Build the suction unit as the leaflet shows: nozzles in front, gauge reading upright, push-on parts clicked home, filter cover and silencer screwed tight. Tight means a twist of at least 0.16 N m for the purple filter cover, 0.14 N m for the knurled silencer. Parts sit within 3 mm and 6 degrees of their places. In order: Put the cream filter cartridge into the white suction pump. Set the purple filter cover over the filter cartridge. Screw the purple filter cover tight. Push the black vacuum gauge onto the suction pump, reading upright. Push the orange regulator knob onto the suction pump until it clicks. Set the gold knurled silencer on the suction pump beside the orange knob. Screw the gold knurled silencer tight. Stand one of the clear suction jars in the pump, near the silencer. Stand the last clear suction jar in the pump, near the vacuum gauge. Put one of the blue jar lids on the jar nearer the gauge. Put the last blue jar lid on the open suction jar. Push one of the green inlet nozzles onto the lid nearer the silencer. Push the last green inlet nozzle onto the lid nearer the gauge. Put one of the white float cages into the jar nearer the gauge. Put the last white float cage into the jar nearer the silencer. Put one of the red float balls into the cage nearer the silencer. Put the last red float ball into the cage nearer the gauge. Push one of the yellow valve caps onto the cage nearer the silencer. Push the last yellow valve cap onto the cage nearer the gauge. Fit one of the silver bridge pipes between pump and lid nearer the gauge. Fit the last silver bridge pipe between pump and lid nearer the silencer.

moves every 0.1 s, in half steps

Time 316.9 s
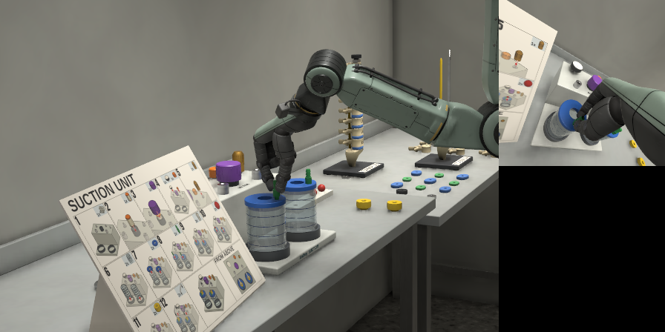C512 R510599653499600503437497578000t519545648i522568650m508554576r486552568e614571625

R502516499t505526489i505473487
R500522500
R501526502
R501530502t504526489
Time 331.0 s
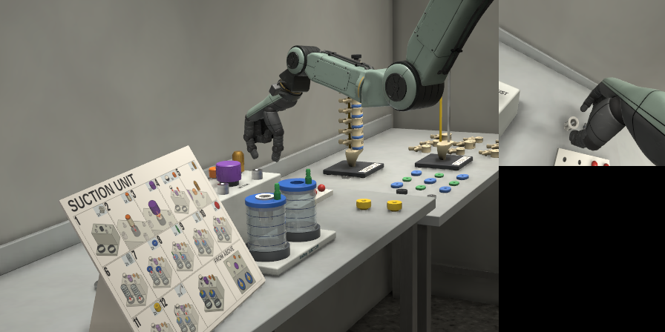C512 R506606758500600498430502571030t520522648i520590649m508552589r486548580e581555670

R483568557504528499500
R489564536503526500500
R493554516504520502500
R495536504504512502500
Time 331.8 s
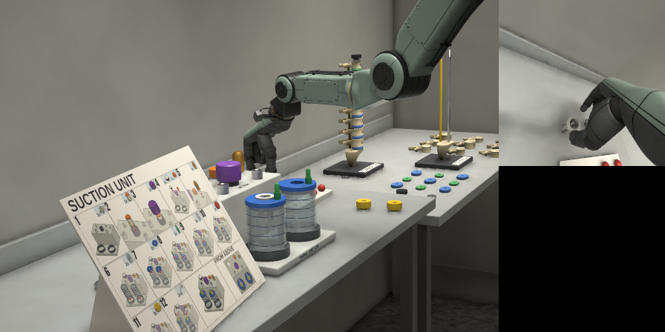C512 R503620765500600500444500583030t520522648i520590649m508552589r486548580e576550675

hold
R500502500
R502512499
R503522500498500501500
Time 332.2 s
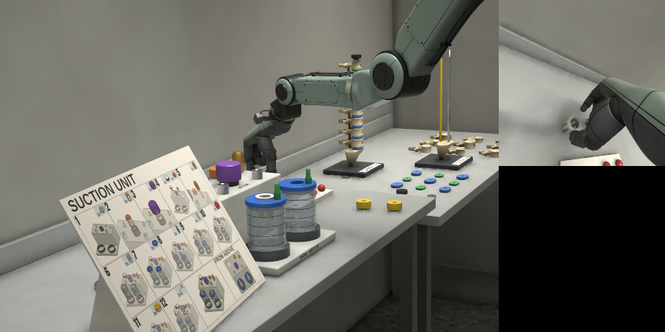C512 R504622765500600500444500583030t520522648i520590649m508552589r486548580e576549675

R503526500
R500524500
R500520500
R498512501
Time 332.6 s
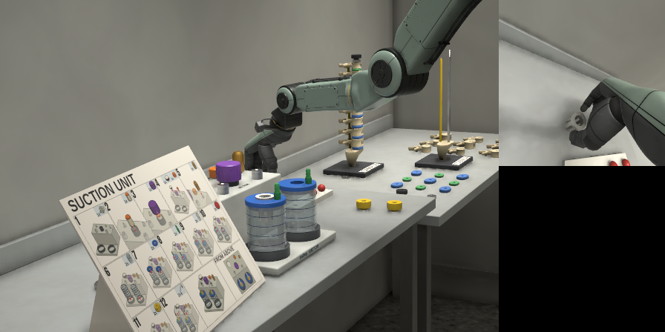C512 R504627765500600499444500583030t520522648i520590649m508552589r486548580e575548676

hold
R500500500
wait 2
Rt500502500
Rt500505500i500496500
hold
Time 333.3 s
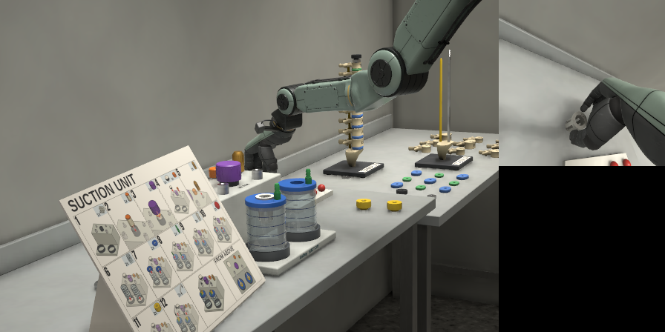C512 R504627765500600499444500583028t520524648i520589649m508552589r486548580e575548676

Rt500504500
Rt500503500i500497500
Rt500503500
Rt500503500i500497500
Rt500503500i500497500
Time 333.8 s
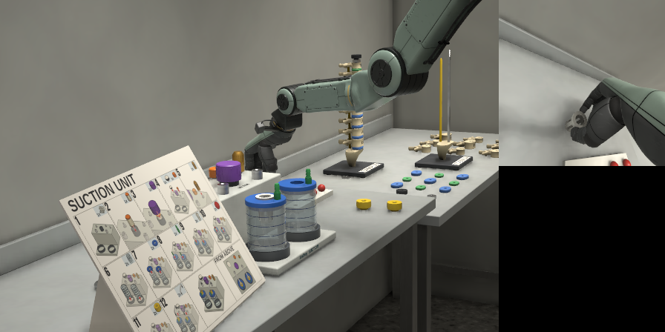C512 R504627765500600499444500583020t520529649i520585650m508552589r486548580e575548676

Rt499500500
Rt500502500i500499500
Rt500506499i500495499m500500497r500500497
Rt501510498i501492499m500499496r500500496
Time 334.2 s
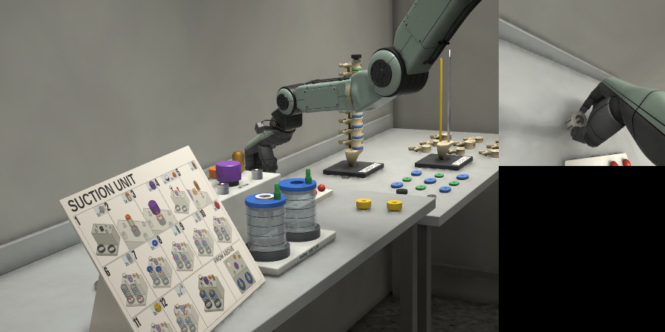C512 R504627765500600499444500583019t519530649i520584650m508552588r486548578e575548676

R500496500500502500500
R500478500500504500500t501510498i501491498m500500496r500500497
R500454497500506500500i501490498m500500496r500500497
R502430490500510500500m500500496r500500497
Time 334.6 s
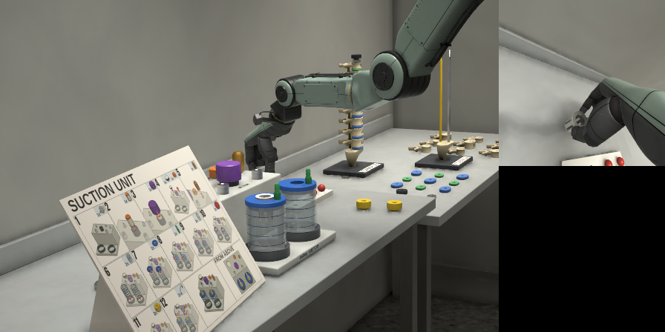C512 R504620765499600500448500585017t520531648i520583650m508552582r486549574e576550675

R504414483500512500500m500500496r500501497
R507410471500512500500m500500496r500501497
R509416455499512498500
R513426439499512498500m500501497r500501497
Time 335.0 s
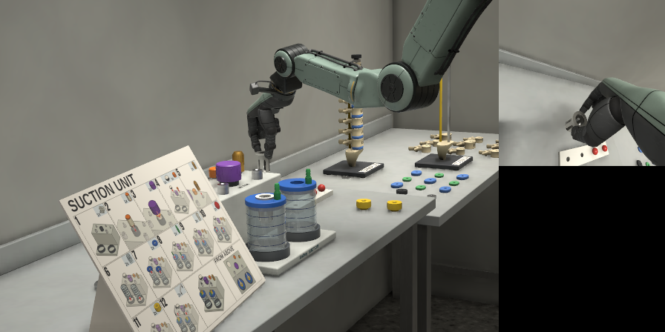C512 R506601757499600500456499590017t520531648i520583650m508552578r486550570e578555668

R517434422499512498500
R520448409499512498500
R522460402499512498500m500501499r500502498
R523474398496512498500
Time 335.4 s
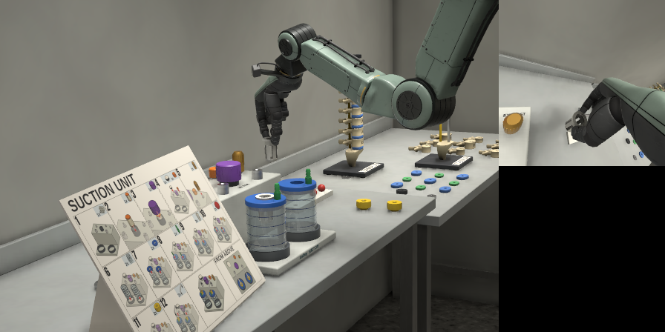C512 R511590737499600501465499594018t520531648i520583650m508553576r486552568e583562655

R522482397496514498500
R524488395497514497500
R524490395499512498500
R524492395499512498500
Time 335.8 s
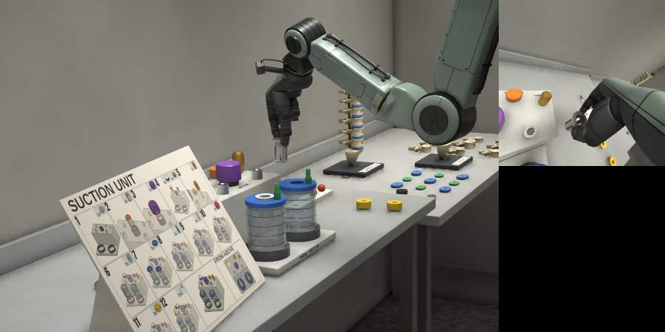C512 R515587717499600501474499596018t520531648i520583650m508554576r486552567e591567642

R524494393496512498500
R524498395496512498500
R522504402499512498500
R517512422499510498500
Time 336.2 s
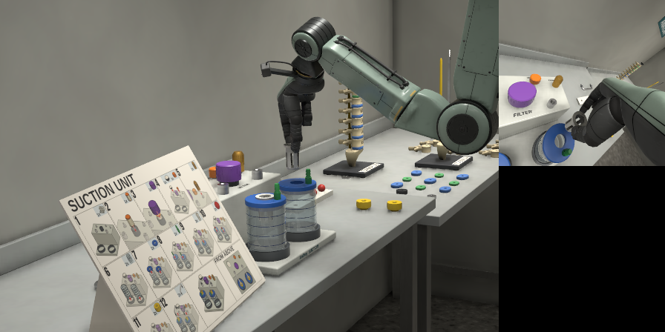C512 R521587692499600501484499599018t520531648i520583650m508554576r486552567e599570632

R511520446496508498500
R505516472496506498500
R501508492499502498500
hold
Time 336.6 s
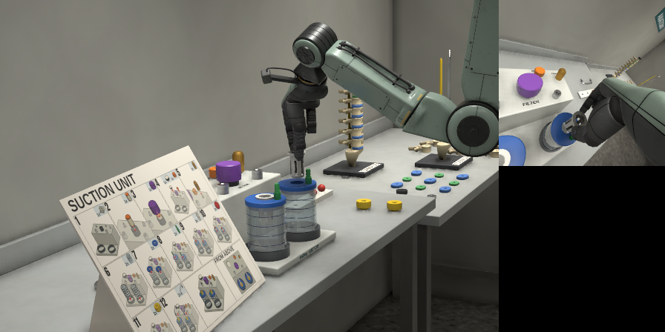C512 R522589687499600500488500599018t520531648i520583650m508554576r486552567e603570629

hold
R499508498
R499518498
R499518498
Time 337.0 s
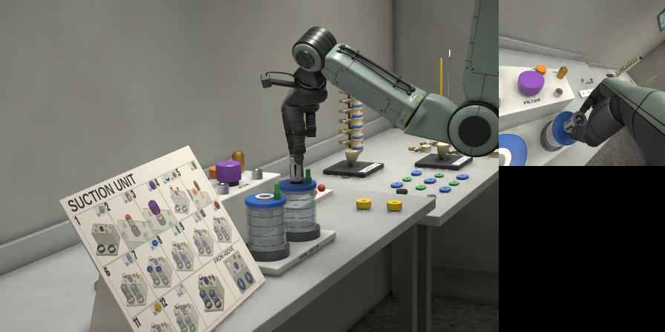C512 R522592687500600499487501599018t520531648i520583650m508554576r486552567e603570629

R499514498
R500518500
R500526500
R502528499
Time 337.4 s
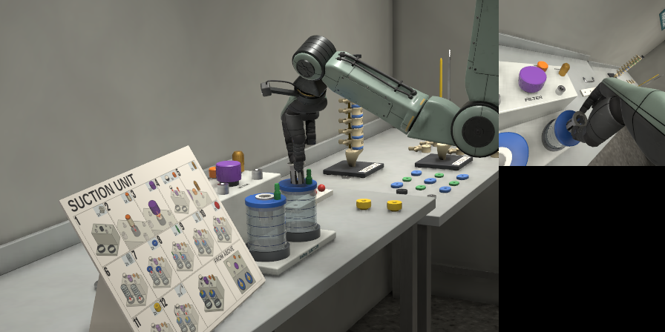C512 R522596687500600499487501599018t520531648i520583650m508554576r486552567e605570629

R502530499
R500530500
R500526500
R500518500
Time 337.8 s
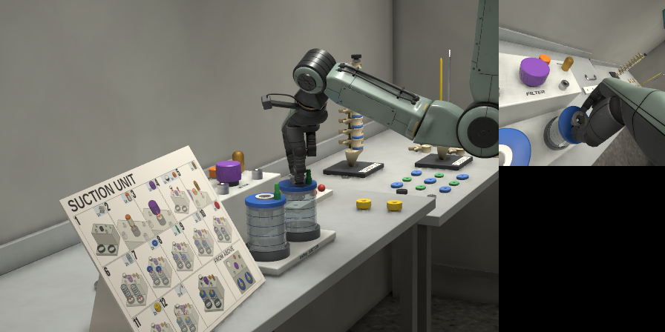C512 R522602687500600499487501599018t520531648i520583650m508554576r486552567e607571628

R500508500
hold
R500504500
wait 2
Rt501507499i501493499
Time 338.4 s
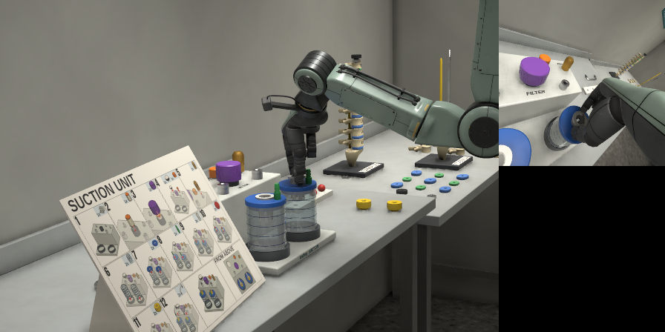C512 R522603687499600500487500599018t520531648i520583650m508554576r486552567e607571628

R500502500t500502500i500498500
R500500500t500499500i500501500
hold
R500498500i500501500
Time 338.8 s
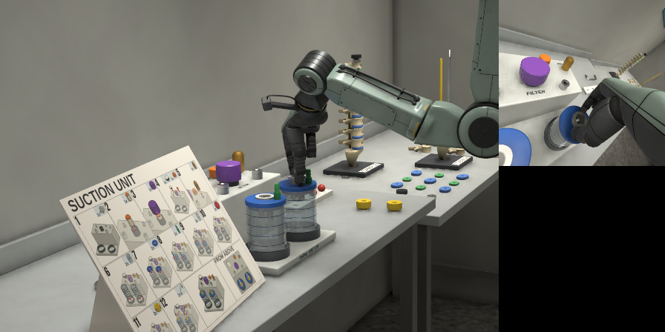C512 R522602687499600500487500599021t519529649i520584650m508554576r486552567e607571628

R500494500t500499500i500501500
R501480502t500497500i500503500
R499466508t500493500i500506500m500499504r500498504
R495464531i500505500m500499507r500498506
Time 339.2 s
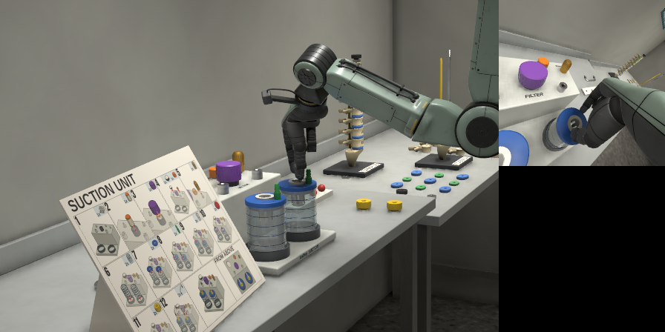C512 R522598687499600499487500599025t519526649i520588650m508553577r486552568e606570628

R490472556t500497500i500502500m500500507r500499506
R488490581t500499500m499500507r500499507
R485504597500502500500m499500507r500499506
R489512601r500498505
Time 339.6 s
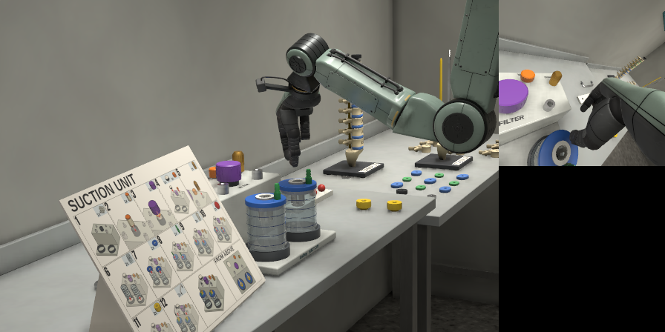C512 R520595701500600499487501599030t519523649i520590650m508553585r486550576e597569635

R494516600
R499522601503500500500
R504524600m500500501
R508526598503502500500
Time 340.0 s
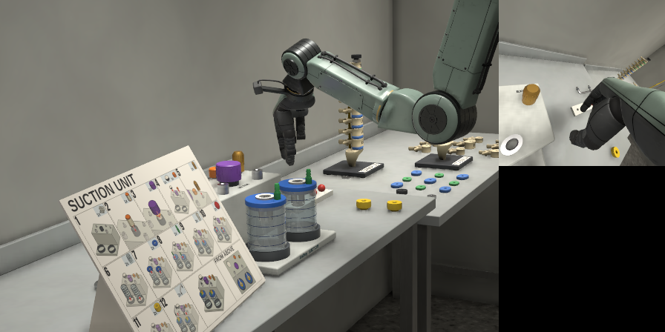C512 R519599723500600499488501599030t519523649i520590650m508553589r486548579e590566644

R515526598
R522528597
R528528594
R531530592
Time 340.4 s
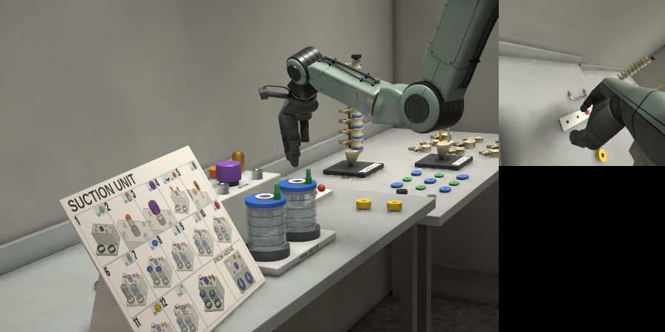C512 R523606748500600499489501599030t519523649i520590650m508552589r486548579e587563655

R537532589
R540538587501502502500
R541544581
R537550574
